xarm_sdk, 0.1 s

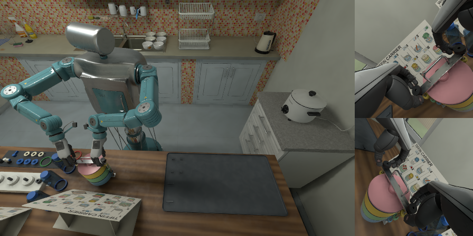R 478 -82 209, -1 -1 -100, 83 55 -1, 33, tips 14 23 124, 21 71 125, 4 72 125. L 449 70 212, 0 0 -100, -99 -16 0, 30, tips 15 -25 124, 21 -70 125, 3 -70 125. Base. Camera 773 548 991, -66 -13 -74, -19 98 0
right.set_servo_cartesian([477.9, -82.3, 208.7, -179.3, 0.0, 123.4])
right.set_gripper_position(293)
right.move_thumb(14.3, 23.4, 124.2)
right.move_index(21.2, 71.2, 125.2)
right.move_middle(4.1, 71.8, 125.2)
left.set_servo_cartesian([448.8, 70.0, 211.8, -180.0, -0.1, -80.8])
left.set_gripper_position(267)
left.move_thumb(14.7, -25.0, 124.0)
left.move_index(21.4, -70.3, 125.3)
left.move_middle(3.5, -70.0, 125.1)
base.move(0.0, 0.0, 0.0)

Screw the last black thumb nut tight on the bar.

right.set_servo_cartesian([479.3, -83.7, 209.4, -179.6, -0.1, 143.9])
right.set_gripper_position(283)
right.move_thumb(14.0, 22.7, 124.2)
right.move_index(21.2, 70.6, 125.0)
right.move_middle(4.1, 71.2, 125.1)
left.set_servo_cartesian([449.4, 70.4, 210.8, -180.0, -0.1, -60.1])
left.set_gripper_position(275)
left.move_thumb(15.3, -24.1, 124.1)
left.move_index(21.4, -70.7, 125.3)
left.move_middle(3.5, -70.0, 125.0)
base.move(0.0, 0.1, 0.0)
